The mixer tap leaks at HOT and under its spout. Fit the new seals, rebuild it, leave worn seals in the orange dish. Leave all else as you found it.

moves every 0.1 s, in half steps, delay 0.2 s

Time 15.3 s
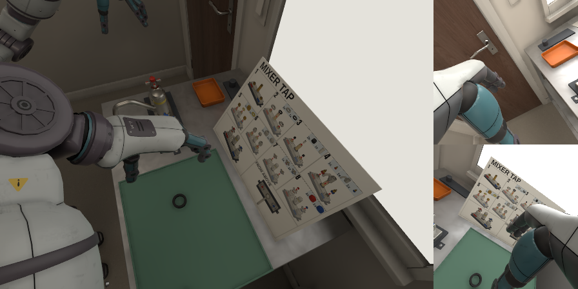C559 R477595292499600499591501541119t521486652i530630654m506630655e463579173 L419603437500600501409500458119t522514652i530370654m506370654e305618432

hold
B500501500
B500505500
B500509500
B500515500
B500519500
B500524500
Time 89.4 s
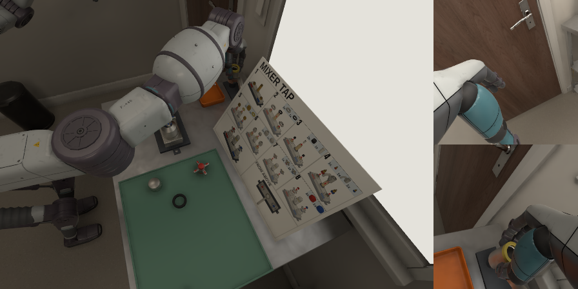C559 R520636413505600494546503589032t521531653i534582654m509584655e443590300 L392603496500600501409500458119t522514652i530370654m506370654e278618491

R500510500e497502496
R498510500e500504500
R498510500e500504500
R500510500e498504498
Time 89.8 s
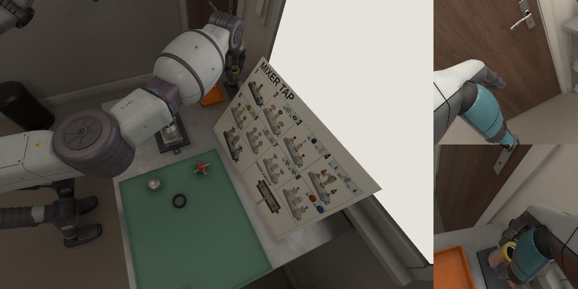C559 R520638413505600494546503589032t521531653i534582654m509584655e443590300 L392603496500600501409500458119t522514652i530370654m506370654e278618491

R500510500
R500508500
R498510500
R498510500
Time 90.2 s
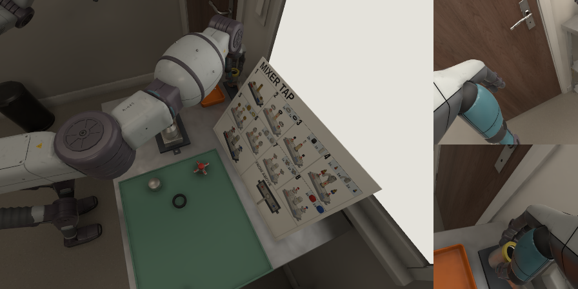C559 R520640413505600494546503589032t521531653i534583654m509584655e443592300 L392603496500600501409500458119t522514652i530370654m506370654e278618491

R500510498
R500508500
hold
hold
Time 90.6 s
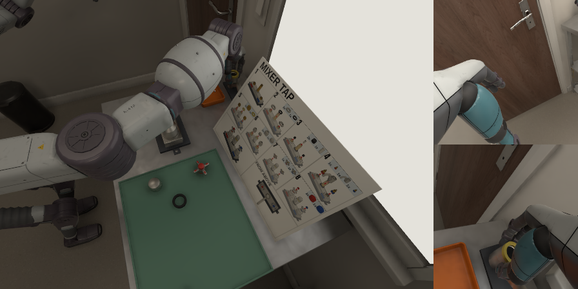C559 R520642413505600494546503589032t521531653i534583654m509584655e443592300 L392603496500600501409500458119t522514652i530370654m506370654e278618491

hold
R500500498500500500500t503526493i498488497m500487495
R500498498t501509498i499496499m500495498
Rt500499500i500501500m499500500
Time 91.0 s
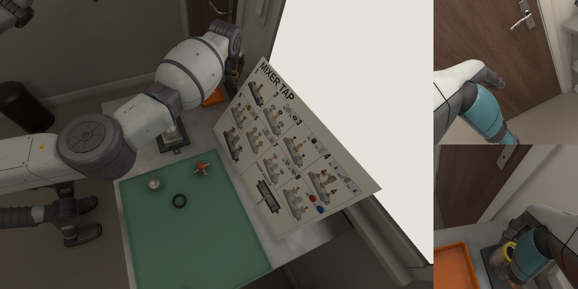C559 R520643413505600494546503589032t521531653i534583654m509584655e443593300 L392603496500600501409500458119t522514652i530370654m506370654e278618491

R500496500m499500500
R499486496m500501500
R499472494t500500499i500501500
R499446494t500498500i500503500m501502500
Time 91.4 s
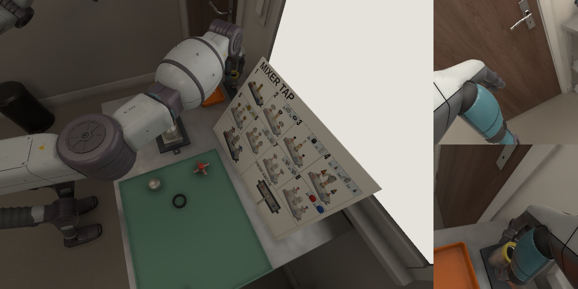C559 R520642413505600494546503589036t521529653i534585654m508586655e443593299 L392603496500600501409500458119t522514652i530370654m506370654e278618491

R497426496t500493500i500506500m500506499
R491424495t500491500i499511500m500510499e497458494
R481442495500502500500t501491500i499512500m500510499
R470462491500510500500t501493500
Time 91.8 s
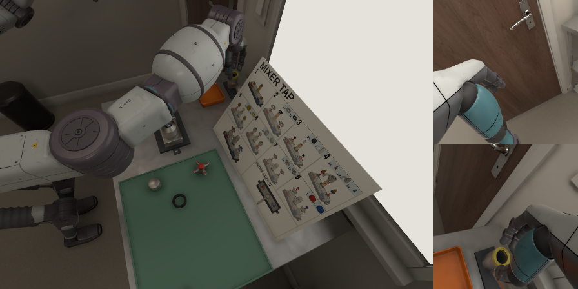C559 R520631412505600494546503589045t521525653i535590654m509591655e443589299 L392603496500600501409500459119t522514652i530370654m506370654e278618491

R457472486502520502500i500503500m500503500
R435482476502530502500
R412486469502536502500e501462419
R400490467502538502500
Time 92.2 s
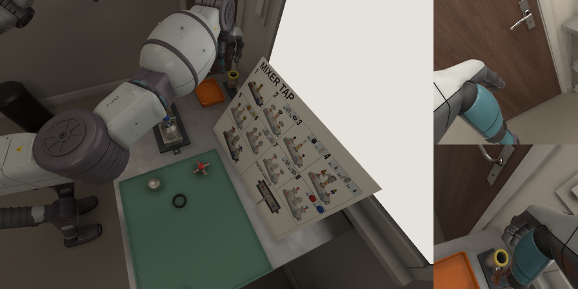C559 R511623409504600495557502582062t521517653i534600654m509599654e444581289 L392603496500600501409500459119t522514652i530370654m506370654e278619491

R398488467504538501500
R398496467503540504500e494470450
R400494467503540504500e494470460
R400492467501540504500e492466475
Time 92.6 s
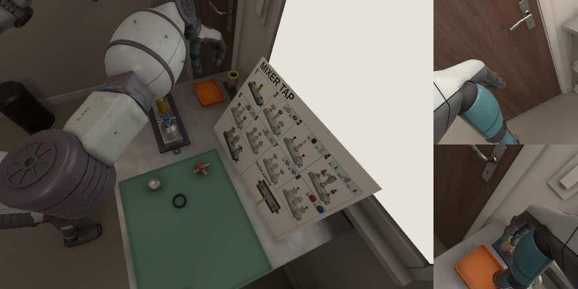C559 R490621402503600497577500563062t522517653i534600654m509600654e443574275 L392603496500600501409500459119t522514652i530370654m506370654e278618491

R399492465501540504500e493472479
R400492467500538502500e493470491
R400494467500538502500e493474497
R402498469501538504500e494476503
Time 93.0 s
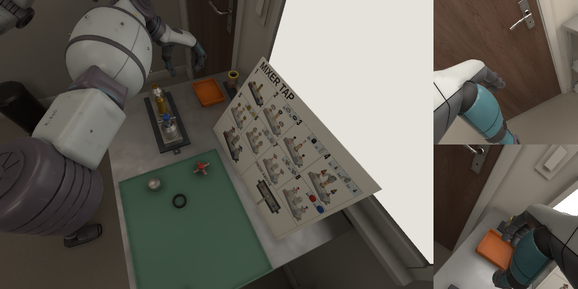C559 R473619396502600498591499542062t522517653i534600654m509600654e442570270 L392603496500600501409500459119t522514652i530370654m506370654e279619491

R409504472501538504500e496480511
R432508478500532502500
R453518485498524502500
R468530491
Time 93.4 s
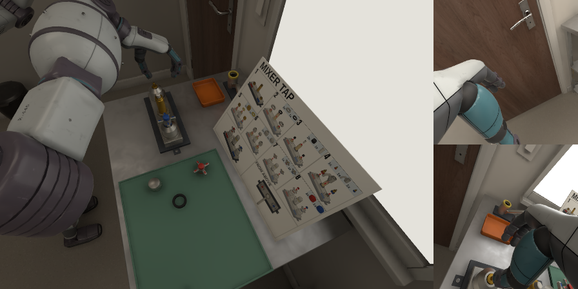C559 R452619389501600501599499515063t522517653i534600654m509600654e441565270 L392603496500600501409500458119t522514652i530370654m506370654e278619491

R475546494496506503500
R485562496498502502500e507524505
R494572499e507530507
R498560500e506524501
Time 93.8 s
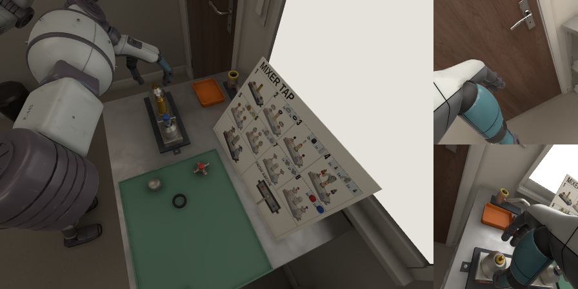C559 R447626388501600500600499509063t522517653i534600654m509600654e441567271 L392603496500600501409500458119t522514652i530370654m506370654e278619491

R500542500
R502516500
hold
hold
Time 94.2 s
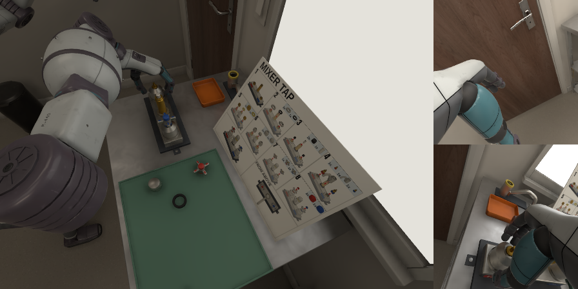C559 R447637388500600500600500509063t522517653i534600654m509600654e443572272 L392603496500600501409500458119t522514652i530370654m506370654e278618491

Rt500503500i500498500m500499500
Rt500506500i500495500m500495500
Rt500509500i500492500m500492500
Rt500511500i500490500m500490500
Rt500510500i500489500m500489500
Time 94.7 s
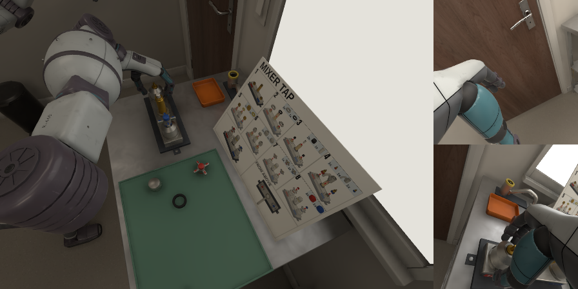C559 R447637388500600500600500509058t522519653i534598654m509598654e443572272 L392603496500600501409500458119t522514652i530370654m506370654e278618491

Rt500499500i499500500m501500500
Rt500506499i499498499m500499499
Rt501513497i499496499m500496498
R498498500t501515497i499493499m499494498
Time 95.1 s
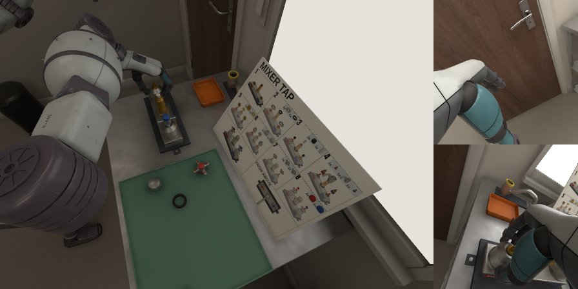C559 R447637388500600500600500509044t522525654i534590655m509590655e443572272 L392603496500600501409500458119t522514652i530370654m506370654e278618491

R500484502t501517497i499490499m500491498
R500464502
R500430502i499490498
R500406500e488452498
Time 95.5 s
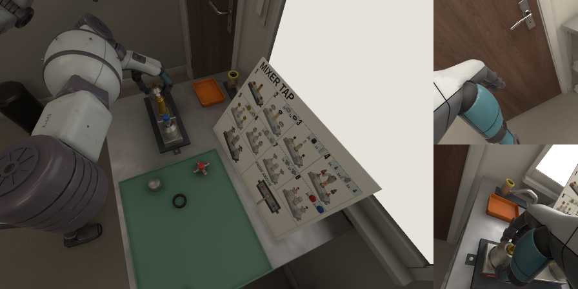C559 R447635388500600500600500509042t522528653i533590655m509590654e442571272 L392603496500600501409500458119t522514652i530370654m506370654e278618491

R500402498e486448498
R501416494e487458496
R513442478500506500500e491474481
R526464458500512500500e492484465
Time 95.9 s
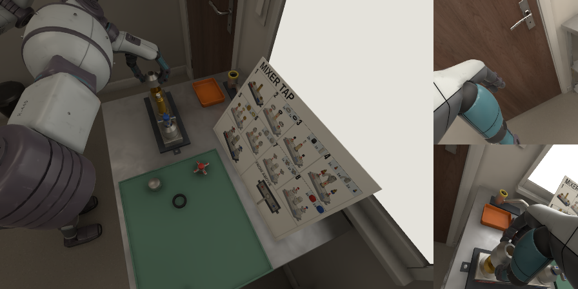C559 R447618388500600500600500509041t522527653i533589655m509589654e440562271 L392603496500600501409500459119t522514652i530370654m506370654e278618491

R541482429500518500500e493496442
R553488409500522500500e492504424
R557494396500526500500e489506419
R558498394498526500500e487508417
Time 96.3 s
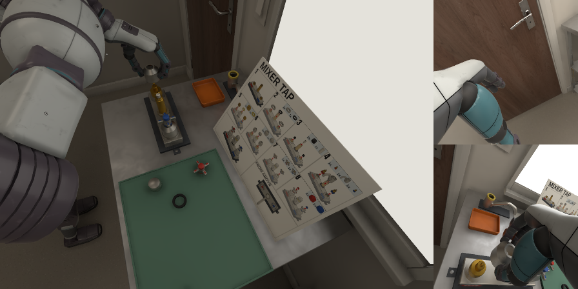C559 R451611380500600500600500502042t522527653i533589655m509589654e439560264 L392603496500600501409500458119t522514652i530370654m506370654e278619491

R561502395498526500500e486512421
R561504395498526500500e484516426
R561504395500526500500e483518428
R559506396500526500500e481518430
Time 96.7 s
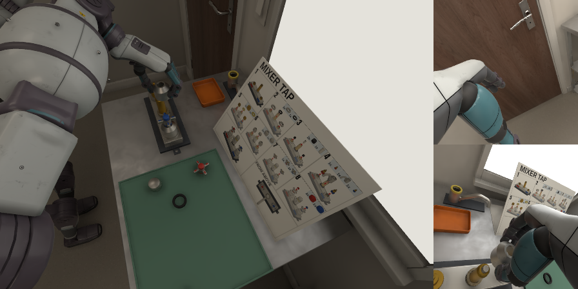C559 R463610359500600500599500484042t522527653i533589655m509589654e437562247 L392603496500600501409500459119t522514652i530370654m506370654e278619491

R559512396498528500500e482520434
R559520398498528500500e480520436
R558534402498526498500e481524442
R556546404498526498500e481528444
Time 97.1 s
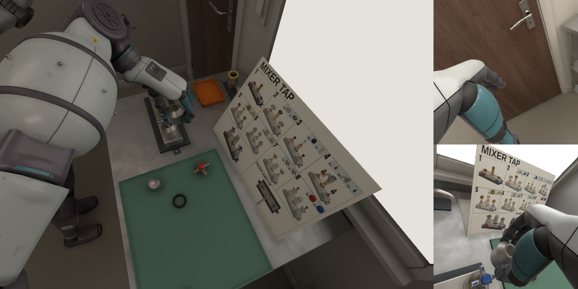C559 R475612337500600501594501466042t522527653i533589655m509589654e433566233 L392603496500600501409500459119t522514652i530370654m506370654e278619491

R554552406498526500500
R554552406500526500500
R552554407500526498500e483532458
R552556407500526498500e481528458
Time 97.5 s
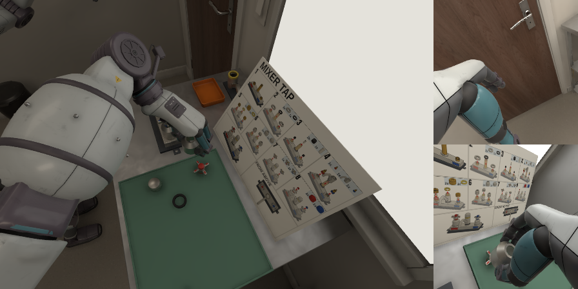C559 R487620318499600500586500449042t522527653i533589655m509589654e429572222 L392603496500600501409500459119t522514652i530370654m506370654e278618491

R551556409500526498500e485526468
R548562416500526500500e487530472
R535568438500518500500e493530481
R522572462498510498500e496526488
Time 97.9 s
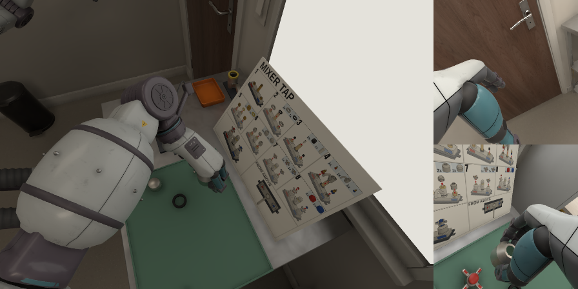C559 R497631299500600500575500434042t522527653i533589655m509589654e426578213 L392603496500600501409500458119t522514652i530370654m506370654e278619491

R509560482498504498500e499518496
R503540495
R500516500
hold
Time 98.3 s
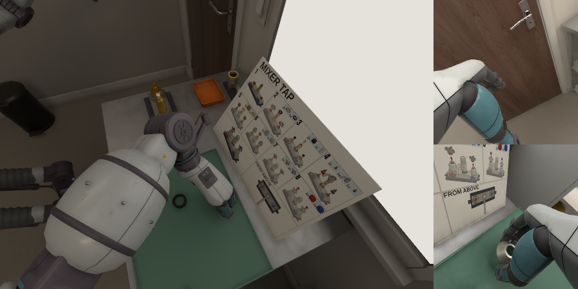C559 R503646289500600500569500427042t522527653i533589655m509589654e425584210 L392603496500600501409500458119t522514652i530370654m506370654e279619491

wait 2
Rt501513498i500494499m499494499
R500500500t500504500i500498500m500498500
Rt500499500i500501500m501500500
R500496500m500501500
R500486500i500501500
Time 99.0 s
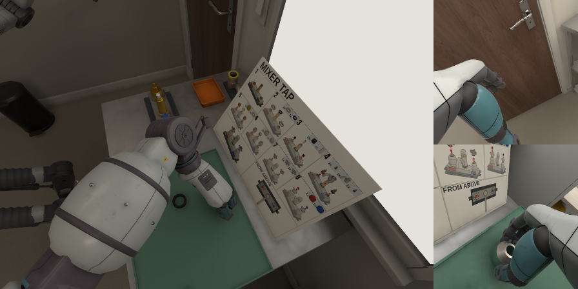C559 R503647289500600500569500427043t522526653i534590655m509589655e425584210 L392603496500600501409500458119t522514652i530370654m506370654e278619491

R500468502t500499500m500501500
R499438504t500497500i500503500m500503500
R493412509t500496500i499504500m500504500e499468506
R484410527500506500500i500502500m500503500e507462521
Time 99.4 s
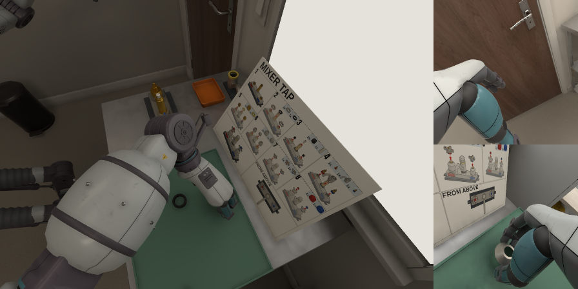C559 R503643289500600500569500427046t522525653i534591655m509591655e425583210 L392603496500600501409500458119t522514652i530370654m506370654e279619491

R473422549500510500500t500499500e518462540
R459446575500516502500e530466560
R450458593500520502500e534456578
R445466600498522502500e532444586
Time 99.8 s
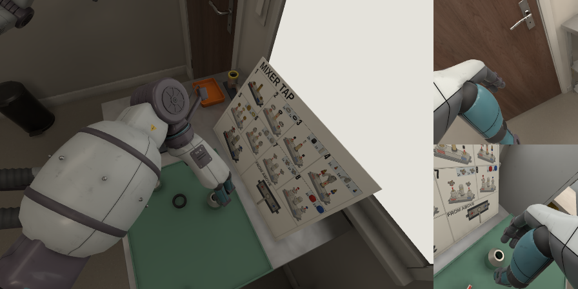C559 R498625298501600501564500423052t521522653i534594655m509595655e427575217 L392603496500600501409500458119t522514652i530370654m506370654e278618491

R445464602498522500500e525426593
R443466600498522500500e521432596
R443466600500522502500e514426599
R443474602500522502500e508428602
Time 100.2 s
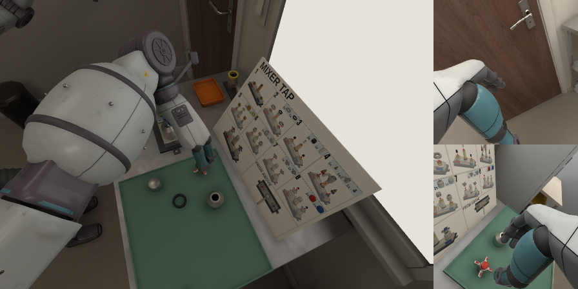C559 R487618318501600500551499414052t521522653i534594655m509595655e432563235 L392603496500600501409500458119t522514652i530370654m506370654e278618491

R445478604500522502500e503428607
R443484604500520502500e501440609
R443488604500522502500e497448610
R441492602500522502500e495460610
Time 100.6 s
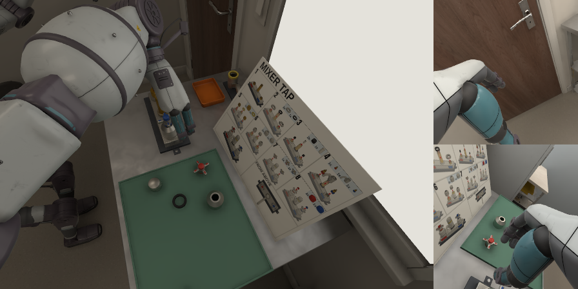C559 R475613339501600500538500407052t521522653i534594655m509595655e433549256 L392603496500600501409500458119t522514652i530370654m506370654e278618491

R441496604500522502500e493468610
R443496604500520502500e491474609
R443498604500520502500e479466613
R443500602500520502500e467458614
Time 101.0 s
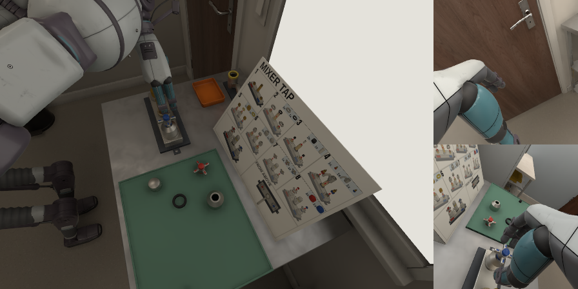C559 R463612360500600500523500403052t521522653i534594655m509595655e432541278 L392603496500600501409500458119t522514652i530370654m506370654e278618491

R443502600500520500500e455452616
R447516591502520500500e465476603
R456536578502520500500e481504584
R472564555502514502500e488514569
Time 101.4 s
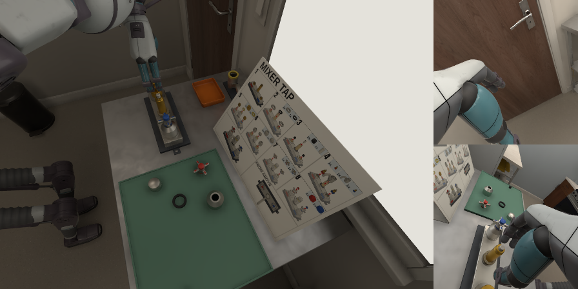C559 R453612377500600499511499401052t521522653i534594655m509595655e426535296 L392603496500600501409500458119t522514652i530370654m506370654e278618491

R485582535500508502500e481502562
R492588515500504500500e483498545
R497580505e491504532
R500562498502500500500e497506517
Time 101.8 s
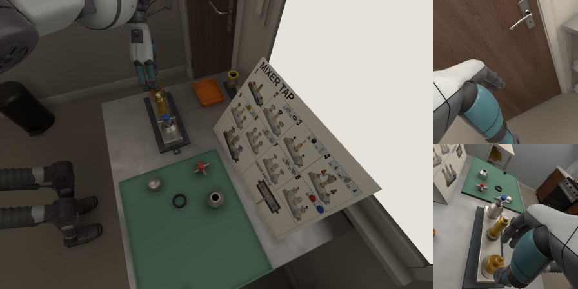C559 R448626388500600499501499400052t521522653i534594655m509595655e422535312 L392603496500600501409500459119t522514652i530370654m506370654e279619491

R502540498e500506510
R502518500e501504504
hold
hold
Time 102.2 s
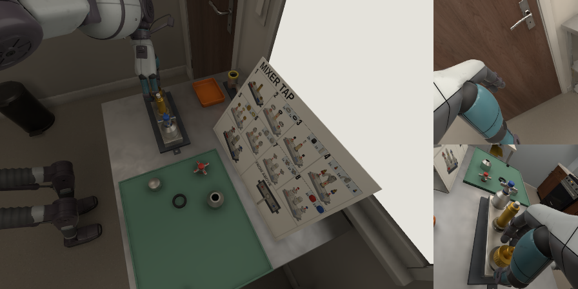C559 R447637388500600500501500400052t521522653i534594655m509595655e421536317 L392603496500600501409500458119t522514652i530370654m506370654e278619491

hold
hold
R500498498t500504500i500496500m500496500
R500496498t500508500i500492500m500492500
Rt500510500i500490500m500490500
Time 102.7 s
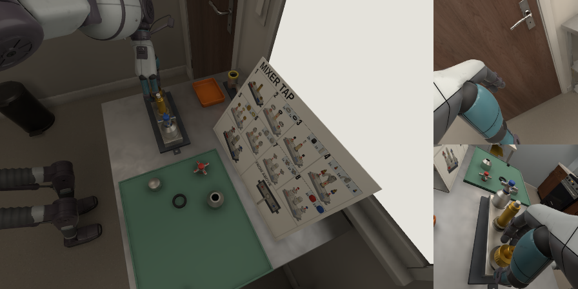C559 R447637388500600500501500400050t521522653i534593655m509594655e421537317 L392603496500600501409500458119t522514652i530370654m506370654e278619491

R500498500500496500500t500511500m500489500
R498500500500468500500t500501500i500494500m500494500e524522474
R500500500500436500500t500505498i499497499m500497498e537532454
R500502498500408500500t501518495i498490497m499491496e540530433
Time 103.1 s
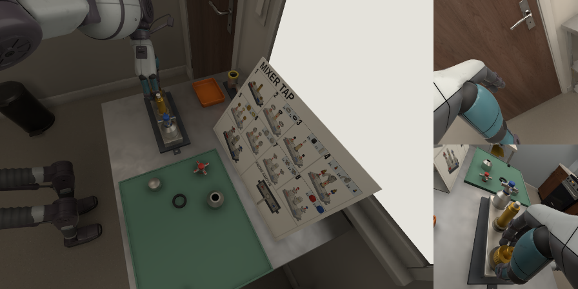C559 R447636388500600500509500400034t522530654i534584655m509585656e422538315 L392603496500600501409500458119t522514652i530370654m506370654e278619491

R500500500500390500500t502531490i498484495m499486494e531514424
R498500500500382498500t503536488i498483495m499484494
R498500498502380498500i498483495e534522391
R500500498502380500500m500484494e547556371
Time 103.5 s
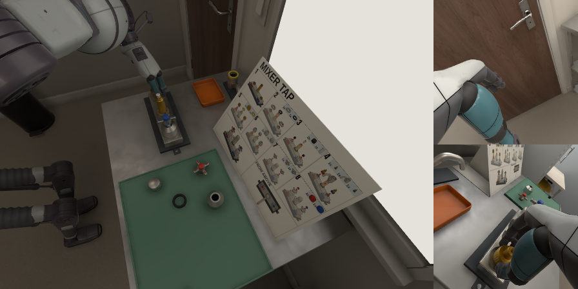C559 R447637388499600499572500431030t522532653i534582654m508582654e429541301 L392603496500600501409500459119t522514652i530370654m506370654e278619491

R501500496502382500500
R499500496502382500500
R500500498502382500500t502533489m499485494e512536367
R500500498502390500500t501531489i498484495m499486494
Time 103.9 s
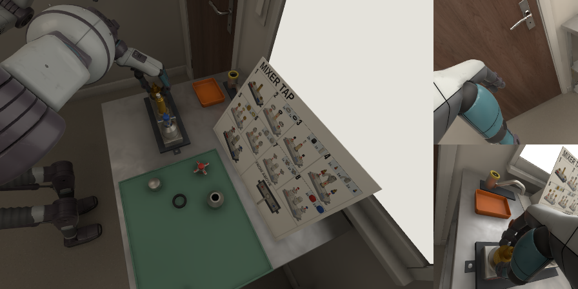C559 R447637388500600499600500496030t523532653i534582654m509582654e435549283 L392603496500600501409500459119t522514652i530370654m506370654e278619491

R501500496502398502500t501530491i498485496m500486495e502538394
R501500496502408502500t501529491
R502500498504420501500m500486495e500534433
R502500498504428501500t501528492m499486495
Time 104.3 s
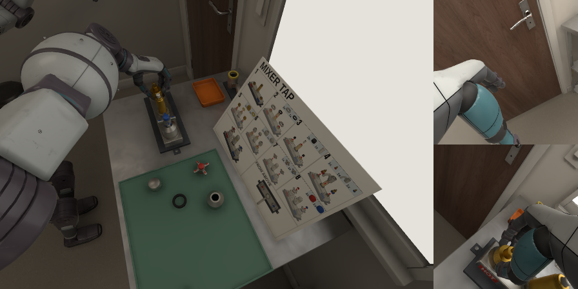C559 R447637388500600498576501566030t522532653i534582655m509583654e437556260 L392603496500600501409500459119t522514652i530370654m506370654e278619491

R502500498502430502500t500527492i497486496m499487495
R502500498500430502500t500526492
R502500500500432502500i498486496e515566490
R502500500500432502500e522598497 Le500498500
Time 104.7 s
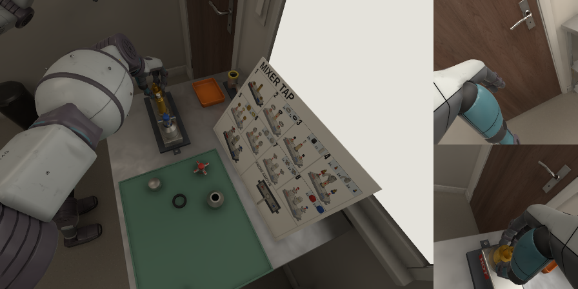C559 R447637388501600499533500594030t522532653i534583655m508583655e437562250 L392603496500600501409500458119t522514652i530370654m506370654e278619491

R504500497500430502500
R504500497500426502500
R502500500498422502500
R502500500498414502500t500527492i497485496
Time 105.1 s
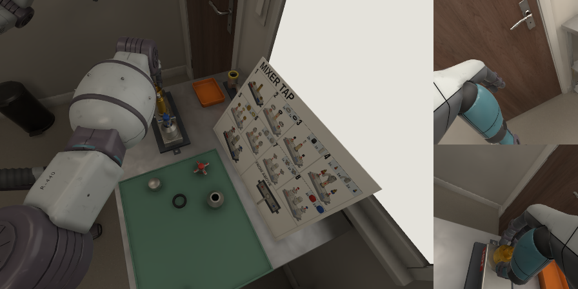C559 R447637388501600500479500598030t522533653i534583655m508583655e442581251 L392603496500600501409500458119t522514652i530370654m506370654e278618491

R502502500498406500500i497484495m500485494e517542582
R500500500498414500500
R500500500498448500500
Rt502528491
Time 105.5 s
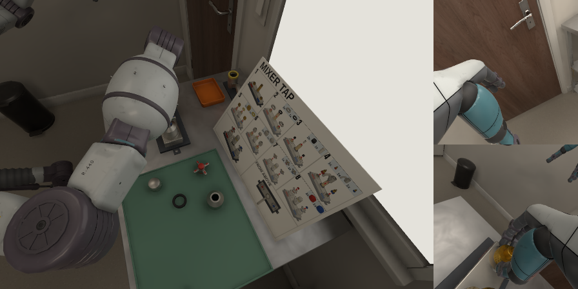C559 R447637388501600501427500568030t521532653i534582655m509583655e445590264 L392603496500600501409500458119t522514652i530370654m506370654e278619491

Rt502529490
Rt502530490
Rt502526492i498486496m500487495
Rt501511498i499494499m500494499
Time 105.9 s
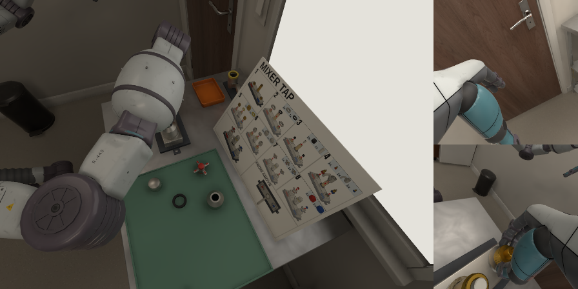C559 R447637388501600500421500562030t521532653i534582654m509583654e445591267 L392603496500600501409500458119t522514652i530370654m506370654e278619491

R500500500498502500500t500499500i500501500m499500500
R500500500498506500500m500501500
R500502500500514500500
R502502500500542500500t500500499i500501500m500501500e493484457
R502500500500574500500t500498500i500502500m500502500
